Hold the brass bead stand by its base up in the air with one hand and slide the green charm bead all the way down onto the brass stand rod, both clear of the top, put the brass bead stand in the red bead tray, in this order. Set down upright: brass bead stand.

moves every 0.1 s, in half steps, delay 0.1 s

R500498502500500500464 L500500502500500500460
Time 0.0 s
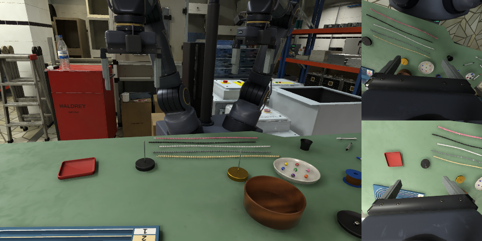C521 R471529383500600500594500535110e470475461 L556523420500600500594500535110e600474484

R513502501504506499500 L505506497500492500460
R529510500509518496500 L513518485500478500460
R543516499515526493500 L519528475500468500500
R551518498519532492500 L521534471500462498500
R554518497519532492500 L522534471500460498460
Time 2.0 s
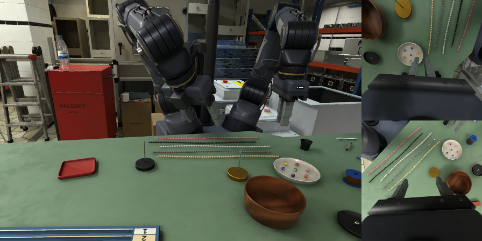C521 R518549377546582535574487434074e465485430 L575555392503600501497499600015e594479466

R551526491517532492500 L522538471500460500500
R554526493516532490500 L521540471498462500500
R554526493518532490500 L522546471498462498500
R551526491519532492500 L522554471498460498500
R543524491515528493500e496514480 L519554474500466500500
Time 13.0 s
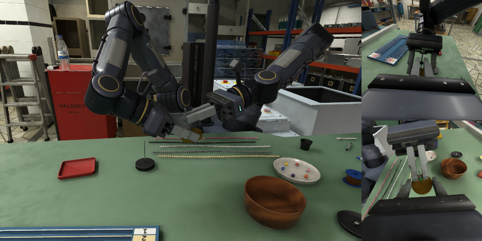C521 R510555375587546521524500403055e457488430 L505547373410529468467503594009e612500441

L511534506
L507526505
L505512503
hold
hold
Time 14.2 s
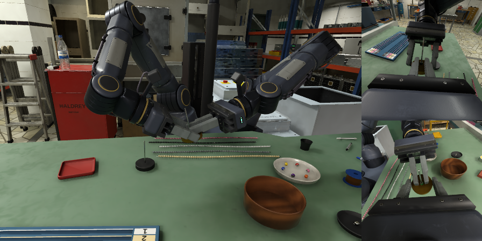C521 R510555375587546521524500403055e457488430 L507553374410529468467503594014e615504438

L543482518
L556480523
R495498503500502500500 L567480525
R480500504500506502500 L567486525
R458502505501512504500 L562492524
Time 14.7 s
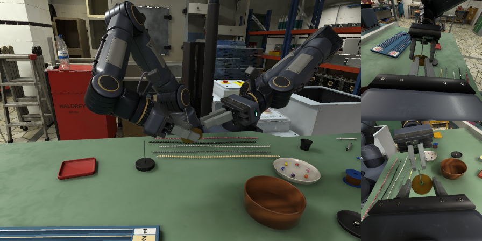C521 R509555375587546520523500403055e457488431 L520549378410529468467503594014e624498449

R436502505501516506500 L547494519
R415504506501520506500 L527496513
R403506506502522508500 L512498508
R397508505502524508500
R395506506502526510500
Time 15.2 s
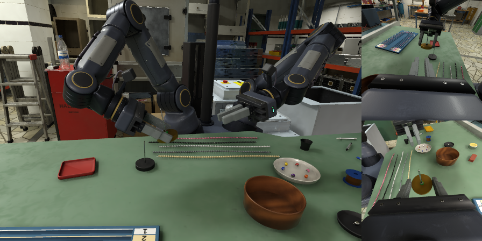C521 R489557375586551506506502400055e456486437 L528548382410529468467503594014e627496454

R397506505500526510500
R395506506500526510500
R395508506502524508500
R395508506502524508500e478512505
R395508506502526508500
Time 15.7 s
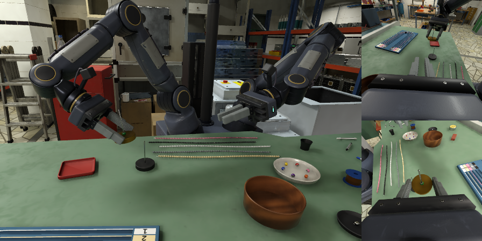C521 R465559376582557489485502401055e454486439 L528548382410529468467503594014e627496454

R397508507502526510500
R401516506502526510500
R409532505502528510500
R433548504500526508500
R465556501500520508500
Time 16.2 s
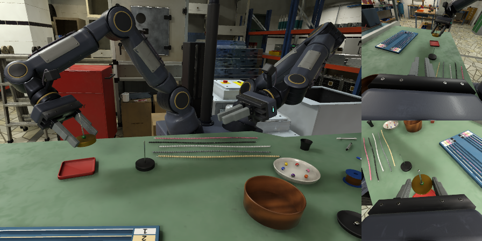C521 R438564377572563472462502408055e448490438 L528548382410529468467503594014e627497454

R488558502501514506500
R498550502501510504500
R500534502500508502500
R500514502
hold
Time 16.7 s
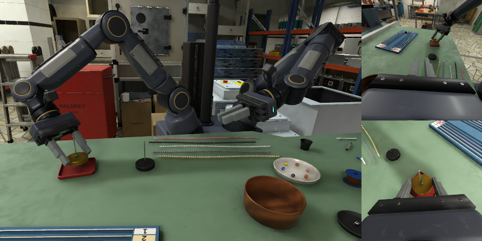C521 R433578376565567463450501413055e445493437 L528548381410529468467503594014e627497454

hold
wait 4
R500510502498500502500
R500520502
R500522502
R500514502
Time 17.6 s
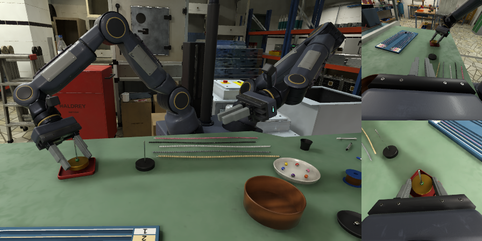C521 R433581376564567463450500413055e445494436 L528548382410529468467503594014e627497454

R500510502
R500504502
R500500502
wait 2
R501500504500500500510
R501500504498500500506
hold
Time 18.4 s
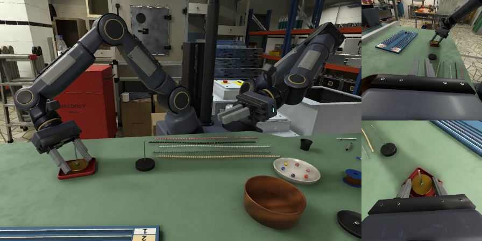C521 R433583376564567463450500413055e444495435 L528548381410529468467503594014e627497454

hold
hold
hold
hold
hold
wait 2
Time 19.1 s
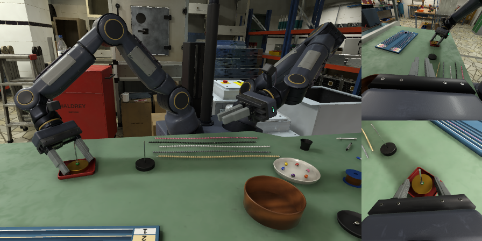C521 R433584376564567462450499413061e444495436 L528548382410529468467503594014e627497454

R498490502
R495474505
R490456510500500500519
R482442514
R475434518
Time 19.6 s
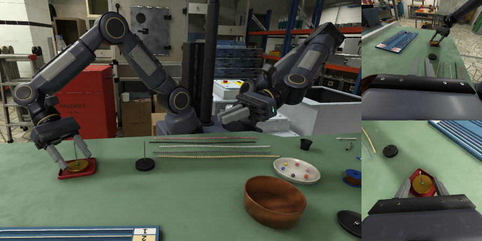C521 R432579377564567462450499413061e445493437 L528548381410529468467503594014e627497454

R468424521
R466422523
R468424523
R475440519
R482458514
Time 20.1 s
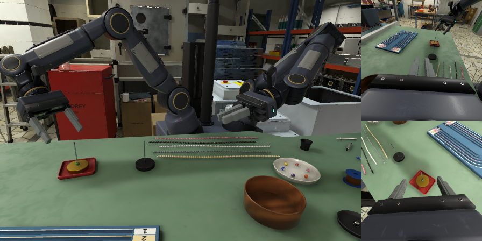C521 R424561382564567462450499414080e448490440 L528548382410529468467503594014e627497454

R489474508
hold
hold
hold
hold
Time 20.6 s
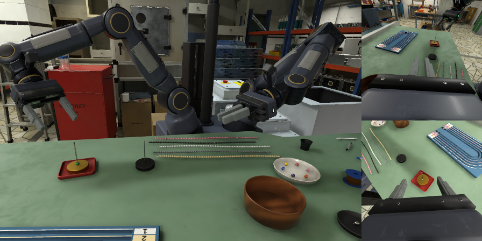C521 R421555383564567462450499414080e448489441 L528548381410529468467503594014e627497454

hold
hold
hold
hold
hold
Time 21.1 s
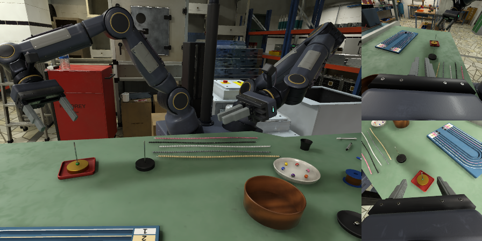C521 R421555383564567462450499413080e448489441 L528548382410529468467503594014e627497454

hold
hold
hold
hold
hold
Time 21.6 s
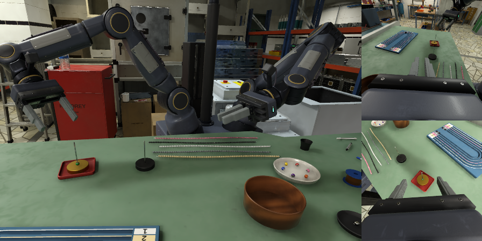C521 R421555383564567462450499413080e448489441 L528548382410529468467503594014e627497454

done
